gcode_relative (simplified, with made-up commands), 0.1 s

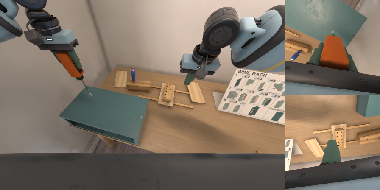R 464 -196 337, 17 -3 -99, 17 99 0, 0. L 498 288 397, 1 1 -100, 1 100 1, 42. Base. Head 0 50. Camera 154 0 618, 64 0 -77, 0 -100 0

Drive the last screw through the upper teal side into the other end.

T2 G91 G1 X2.0 Y19.4 Z-2.5 A0.0 B0.0 C-4.3 S31.8
